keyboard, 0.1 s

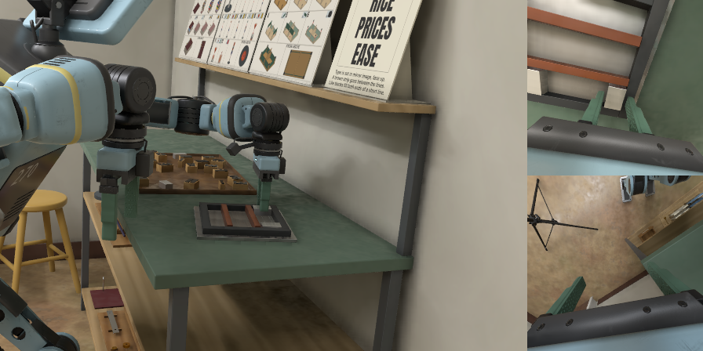R -202 292 904, 0 100 0, 5 0 100, 110. L 29 375 1381, 1 100 0, -14 0 99, 39. Base. Camera 410, 2 22 98, 100 -8 0

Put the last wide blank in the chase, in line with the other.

L> z5
